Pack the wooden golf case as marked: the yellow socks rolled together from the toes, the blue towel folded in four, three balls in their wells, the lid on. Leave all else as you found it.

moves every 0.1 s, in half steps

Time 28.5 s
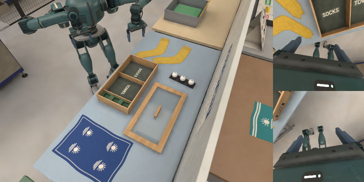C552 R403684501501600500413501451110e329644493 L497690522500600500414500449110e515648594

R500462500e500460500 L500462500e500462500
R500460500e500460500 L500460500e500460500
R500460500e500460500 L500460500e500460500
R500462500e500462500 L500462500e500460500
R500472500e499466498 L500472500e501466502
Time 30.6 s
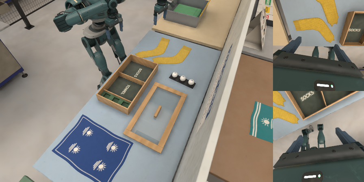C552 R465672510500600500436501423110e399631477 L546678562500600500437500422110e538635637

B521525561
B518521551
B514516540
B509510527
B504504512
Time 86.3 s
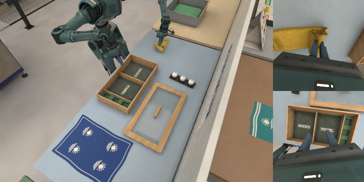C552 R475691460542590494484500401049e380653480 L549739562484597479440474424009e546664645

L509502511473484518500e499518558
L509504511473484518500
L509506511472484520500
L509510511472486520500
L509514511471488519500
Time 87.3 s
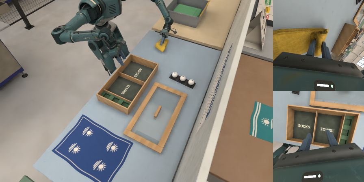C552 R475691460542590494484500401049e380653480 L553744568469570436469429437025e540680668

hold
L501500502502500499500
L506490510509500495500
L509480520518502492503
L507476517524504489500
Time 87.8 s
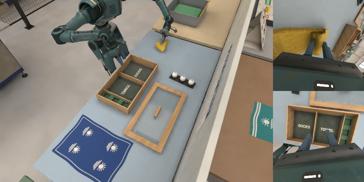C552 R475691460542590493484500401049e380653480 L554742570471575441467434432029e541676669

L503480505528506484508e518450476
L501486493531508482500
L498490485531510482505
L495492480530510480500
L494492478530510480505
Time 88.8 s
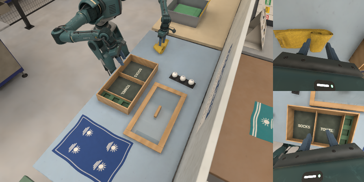C552 R475691460542590493484500401049e380653480 L552735562496600493441492419052e546659637

L499496489513504490500e493482460
hold
L499498498502500499503
L500500500
hold
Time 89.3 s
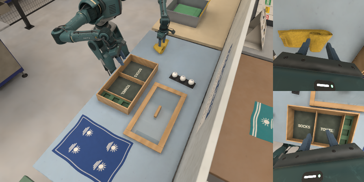C552 R475691460542590493484500401049e380653480 L552734560500600500440500420055e545657632

hold
hold
L495506499504504495500
L489512497510508490500
L484518496515512487500
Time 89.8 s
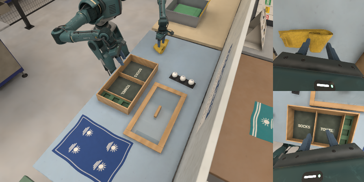C552 R475691460542590493484500401049e380653480 L550736560505600505437507423055e544657629

L480522493520516482500
L477526492522518478500
L480524493522516478500
L483524494521514481500
L486526496518512483500
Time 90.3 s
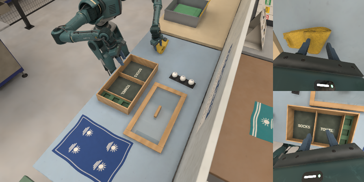C552 R475691460542590493484500401049e380653480 L545743558525594522430533437055e538658615

L494532501514508485500
L502532503510502490487
L505524504
L505514504502500499476
L508512509
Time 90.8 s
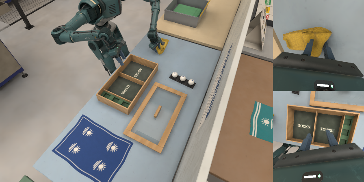C552 R475691460542590493484500401049e380653480 L545748558531591527431542440031e535662609

L510512510500500500490
L508514509500500500490
L508514509500500500490
L506514506500500500490
L503512505501500502491
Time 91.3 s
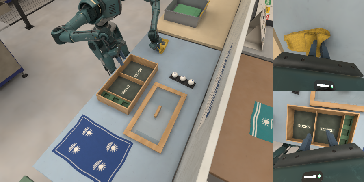C552 R475691460542590493484500401049e380653480 L547749559533591527432542441011e535663610

L500512504501500502493
L499512503499500503495
Le500498500
L500510504499498503500
L500502504495494507500
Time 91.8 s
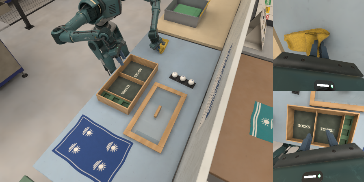C552 R475691460542590493484500401049e380653480 L547749559532591527432542440008e535662610

L502492508487490514500
L503480510480486521500
L506470510476482523500
L506468510474482524500
L507470512473482522500
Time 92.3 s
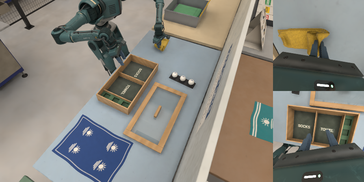C552 R475691460542590494484500401049e380653480 L548742562511599512436516425008e542659624

L510476513475480521500
L511480515474480519500
L510486517472480520500
L509488520472480520500e510504577
L509492520471484519500
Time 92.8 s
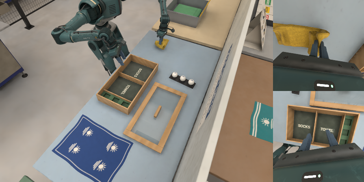C552 R475691460542590494484500401049e380653480 L551738567493599487451485414008e546659644

L509496520469488518500
L509500520467490519500
L509502520466490517500
L508506518466492517500
L508510518466492517500
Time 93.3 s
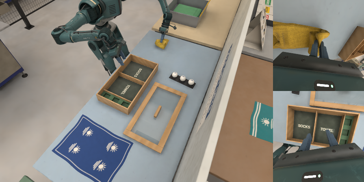C552 R475691460542590494484500401049e380654480 L553739573480588456463452420008e544667664

L508514518466494517500
L508518518467498514500
L508518514472498511500
L506516510478498510524
L503510505487500505500
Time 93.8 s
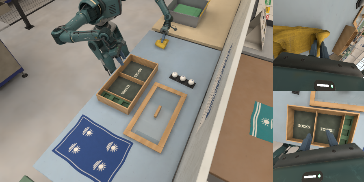C552 R475691460542590494484500401049e380654480 L555743577472571435472429435015e539677675

L501504502
hold
hold
hold
L501498502502500499500
L504490511510500497500
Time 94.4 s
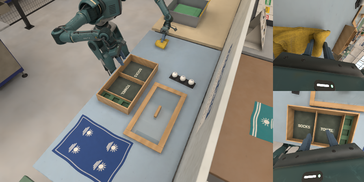C552 R475691460542590493484500401049e380654480 L555743577472571435472429435032e539678676

L506482519517500493503e512462500
L506476515524502489500e516454491
L505478504530502488507
L501484490532504487500
L498490480532504484505
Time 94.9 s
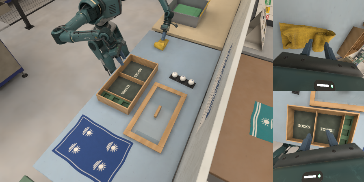C552 R475691460542590493484500401049e380653480 L557738579479586453465449422040e542668672

L495492475532504484500
L496492472532504484505
L495492471532504484500
L495490471531504485504
L496490472531504485500e504470415
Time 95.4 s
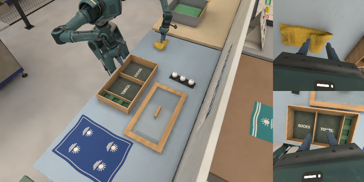C552 R475691460542590493484500401049e380653480 L556735571492598482456480412054e547660653

L496490472529504486500
L497492479522504490500
L498496488515502494500
hold
L499498498502500499503
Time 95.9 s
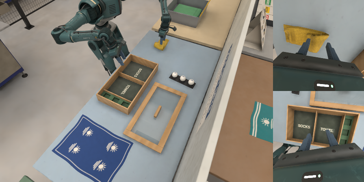C552 R475691460542590493484500401049e380653480 L555733567500600500453499412054e546656638

hold
hold
hold
hold
L497508499505502497500
L492516498512504493500
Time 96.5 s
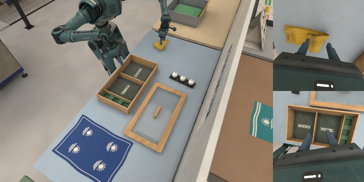C552 R475691460542590493484500401049e380653480 L554734566501600502453503412057e546656637

L486522496519508489500
L486526496523510484500
L485528497527510482500
L486528496527508482500
L488528495523508484500
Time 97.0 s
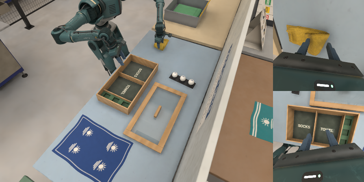C552 R475691460542590493484500401049e380653480 L550741565516596524448529420057e542658623

L490528499521506488500
L497530502517504490500
L502530503511502491486e484512472
L503522505504500495500
L505512509502500499475
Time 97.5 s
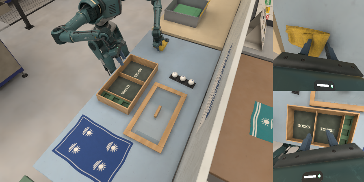C552 R475691460542590493484500401049e380653480 L550748565524591534449541425042e537662613

L507514512
L507514512502498499490
L507514512500498500490
L507516512500500500490
L503514510501500502490
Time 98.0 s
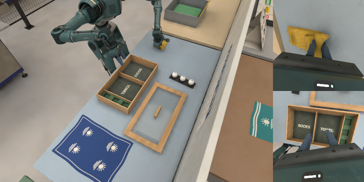C552 R475690460542590493484500401049e380653480 L551749568524591535449542425018e538662614

L501514506501500502490
L499516503498500501492
L499516503498500501492
L499516503497500502493
L498516501498500504494
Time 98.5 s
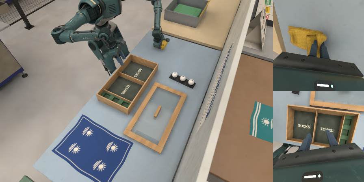C552 R475691460542590493484500401049e380653480 L551748568524590535449543425011e538662614

L500506504492496507495
L501496506483492510495
L503484510476488514500
L502472512473486518500
L504468516471486519500
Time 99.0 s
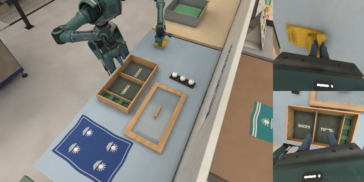C552 R475691460542590494484500401049e380653480 L552744570511597520453523415010e543660626

L507468517469488518500
L508472518469492518500
L507478521469496518500e511492588
L509484525466498517500
L510488526466498517500
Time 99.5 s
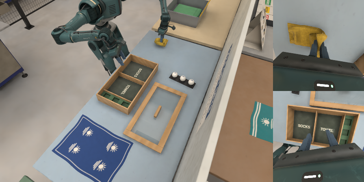C552 R475691460542590494484500401049e380654480 L554738576496599490456489411010e547658649

L509492525468498516500
L510496522468500516500
L509500520466500517500
L509504520466500517500
L509508520468500516500
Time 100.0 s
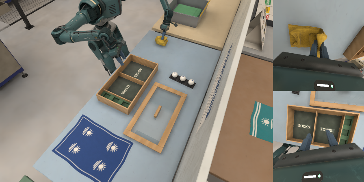C552 R475691460542590494484500401049e380654480 L557738582481590461461456419009e544664670

L510510517468500516500
L510514517468500516500
L510518517468500516500
L508518514473498513500
L506514510479498507525
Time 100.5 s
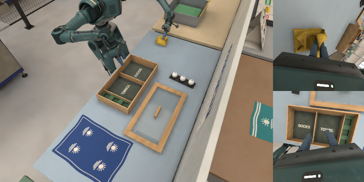C552 R475691460542590494484500401049e380654480 L559742587470573438469431435009e538674680

L503508505
Le500498500
L499500498
hold
hold
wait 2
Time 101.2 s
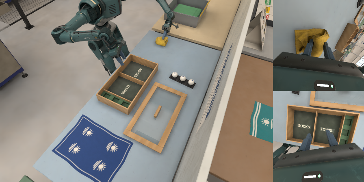C552 R475691460542590493484500401049e380653480 L559743587470571436469429437034e537675681

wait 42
L501498502
L506490510508500498500
L509480520517500493503
L509478516524502489500
L506478506529502486504
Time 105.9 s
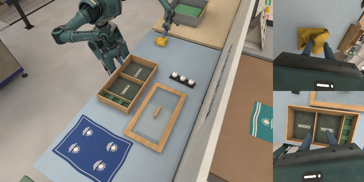C552 R475691460542590493484500401049e380653480 L561739590473578444466438429037e538670681

L501482493531500485500
L498488485532500484504
L497492479532500484500e522466450
L495492475533500486505e522466441
L494490473533500486500e519472436
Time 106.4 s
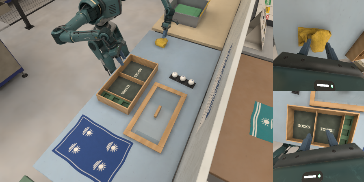C552 R475691460542590493484500401049e380653480 L561736586485594470459467415050e544661670

L494490473531500485504e516474431
Re500502500 L495490475531500485500e512472429
L496490477529500486500
L496492481522500490500
L499492489514500492500
